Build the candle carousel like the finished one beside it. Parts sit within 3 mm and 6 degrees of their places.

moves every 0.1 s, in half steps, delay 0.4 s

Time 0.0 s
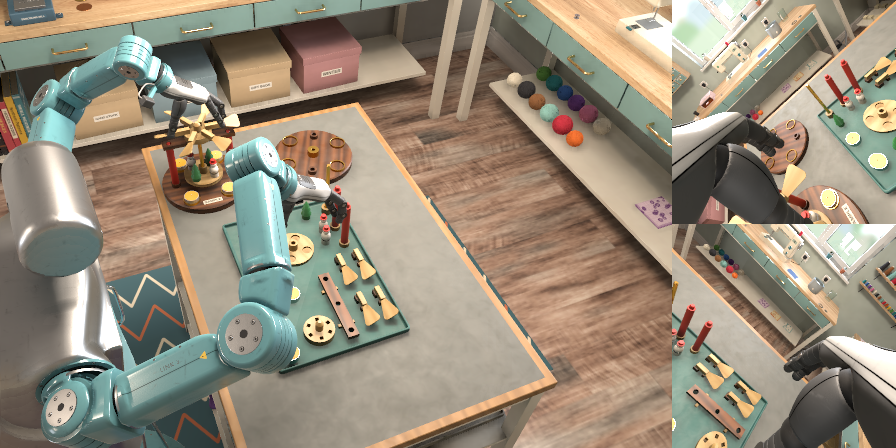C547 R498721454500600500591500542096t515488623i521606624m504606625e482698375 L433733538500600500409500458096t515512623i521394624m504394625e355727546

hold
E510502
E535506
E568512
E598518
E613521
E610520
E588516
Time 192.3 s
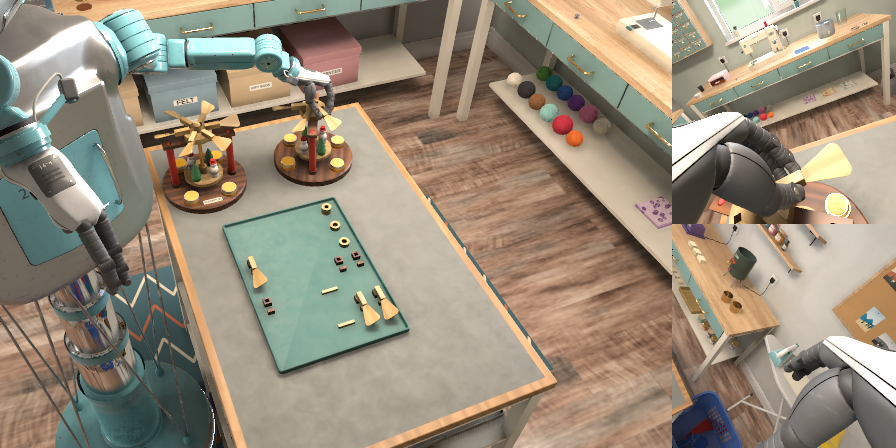C547 R435650374500600500570500429096t515488623i521606624m504606625e364635353 L504755585519596477416504446008t516465625i524442625m507441625e403705570

L490502498500538502500e516500504
L490500498500536502500
L490500500500536504500
L490500502500534504500
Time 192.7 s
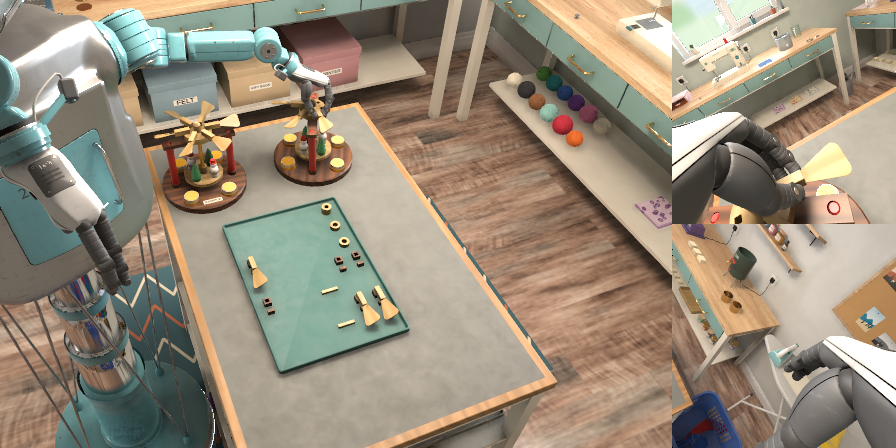C547 R435651374500600500570500429096t515488623i521606624m504606625e364635353 L502755584512596474406502467008t516465625i524442625m507441625e405704571

L494500500500522502500
hold
L500500500500502500500t499492498i499504499
hold
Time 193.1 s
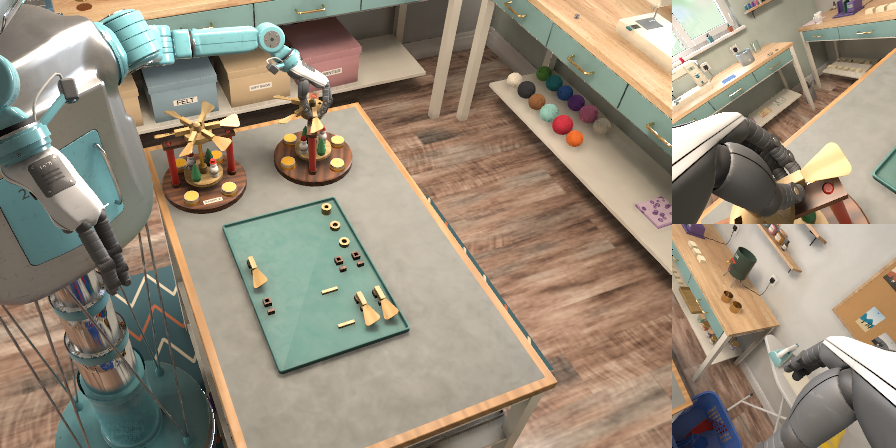C547 R435650374500600500570500429096t515488623i521606624m504606625e364635353 L499755584502596472400500495008t516465625i524442625m507441625e408702573

hold
hold
hold
Lt500494498i499503499m500502499
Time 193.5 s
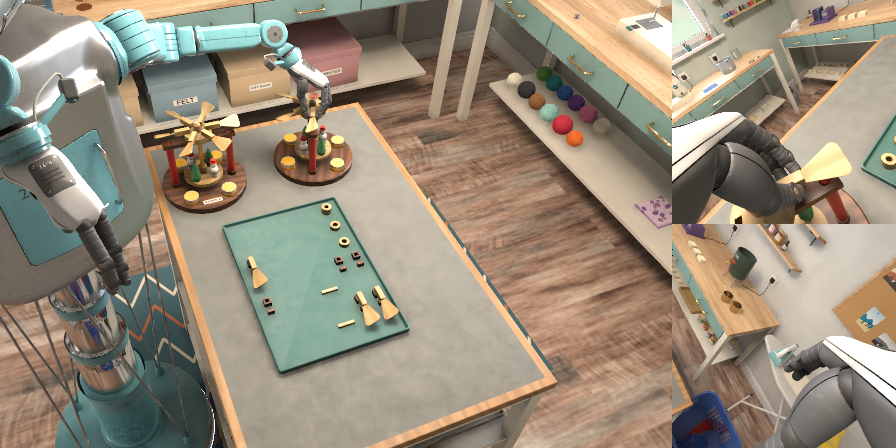C547 R435651374500600500570500429096t515488623i521606624m504606625e364635353 L499755584500596472400500499008t516465625i524442626m507441625e409702573

Lt500498500i500501500m500501500
Lt500501500i500499500m500499500
Lt500501500i500499500m500499500
Lt500502500i500498500m500498500
Lt500502500i500497500m500497500
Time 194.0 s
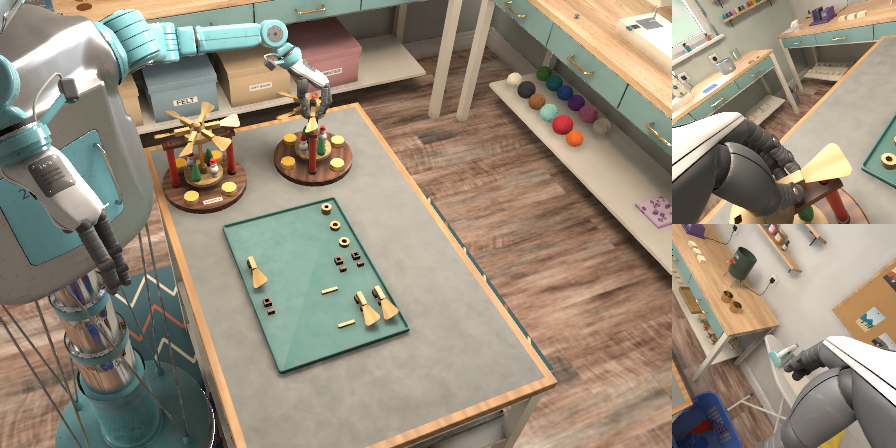C547 R435651374500600500570500429096t515488623i521606624m504606625e364635353 L499755584500596472400500499009t515465625i524442626m507441625e409702573

Lt500504500i500496500m500496500
hold
hold
Lm500499500
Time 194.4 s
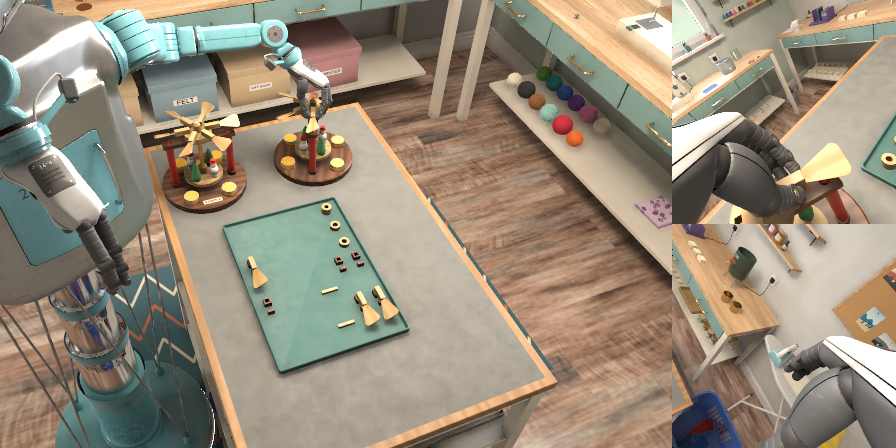C547 R435651374500600500570500429096t515488623i521606624m504606625e364635353 L499755584500596472400500499013t515467625i524440626m507439625e409702573

L500498500m500501500
L500478498e496500498
L500454494e494504496
L498436482t500499500e492510492
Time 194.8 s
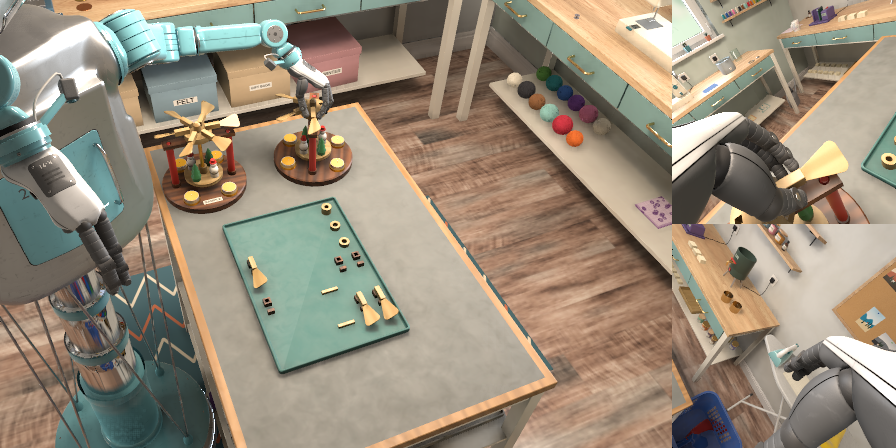C547 R435651374500600500570500429096t515488623i521606624m504606625e364635353 L499755584500596472400500499019t515470625i524437626m507436625e409702573

L496434466502500500500t500501500i500498500m500498500e488508494
L495454440504496500500e478506494
L495482418504494502500e474510490
L493514402506490502500e474522480
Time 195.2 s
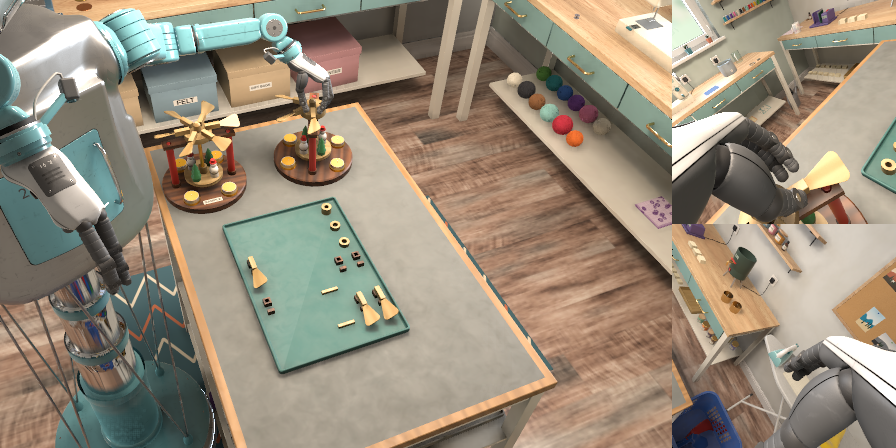C547 R435651374500600500570500429096t515488623i521606624m504606625e364635353 L499747582500596472400500499019t515470625i524437626m507437625e408703572

L493538396508488502500e476534470
L491550394508488502500
L487554396508488502500
L479554398508488502500
